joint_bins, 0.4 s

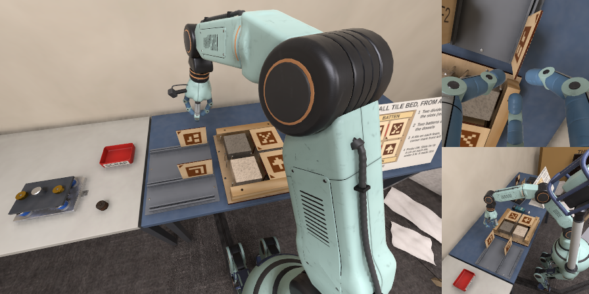R joints -16 23 73 5 70 24, 529 189 214, 2 15 -99, 99 -17 0, 27, tips 0 -22 146, 19 11 147, -19 11 147. Torso joints 212. Base. Head -12 53. Camera 49 195 627, 60 -12 -79, -20 -98 0

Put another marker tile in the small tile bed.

115 153 108 113 129 118 49 128 128 128 128 128 128 128 128 128 128 128 128 128 128 128
